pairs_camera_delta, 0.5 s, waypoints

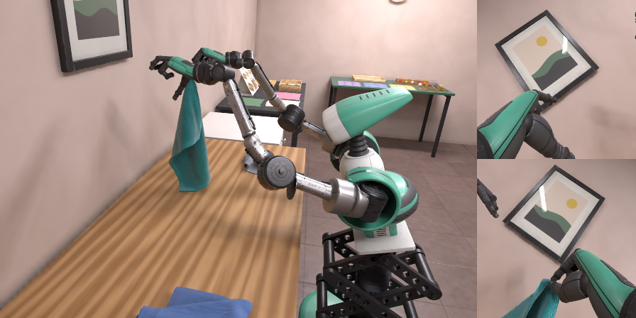R -180 -346 1366, -79 57 23, -61 -73 -30, 0, tips 15 38 124, 17 50 125, 7 45 63, -10 43 56, -22 41 51. L -238 -250 1139, -72 46 52, 57 82 6, 96, tips 15 12 123, 23 -104 125, 6 -106 125, -10 -41 66, -22 -40 59. Base. Camera 1540, 3 -92 -39

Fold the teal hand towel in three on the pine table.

R: position x=+3 y=-6 z=-4 thumb thumb_x=+4 thumb_y=+32 thumb_z=-15 index index_x=+6 index_y=-32 index_z=-18 middle middle_x=+0 middle_y=+0 middle_z=+0 ring ring_x=+0 ring_y=+0 ring_z=+0 little little_x=+1 little_y=-1 little_z=+1 | L: position x=+8 y=+10 z=+0 rotation rx=+2.3 ry=+3.1 rz=-2.0 grip=-12 thumb thumb_x=+0 thumb_y=-14 thumb_z=+2 index index_x=+0 index_y=+7 index_z=+1 middle middle_x=+0 middle_y=+8 middle_z=+0 ring ring_x=+0 ring_y=+0 ring_z=+0 little little_x=+0 little_y=+0 little_z=+0 | base forward=+0 left=+1 turn_left=+0.0
